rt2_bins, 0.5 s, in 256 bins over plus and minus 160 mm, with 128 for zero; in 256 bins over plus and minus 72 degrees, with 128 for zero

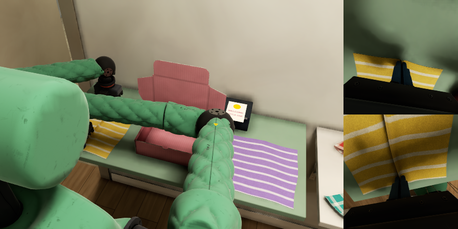R 613 288 814, 0 0 -100, -9 -100 0, 3. L 853 268 814, 0 -1 -100, -9 -100 1, 3. Base. Camera -92 -261 1689, 73 19 -66, 26 -97 0

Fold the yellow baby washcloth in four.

0 126 119 196 127 128 128 255 127 119 196 128 128 128 244 128 128 128
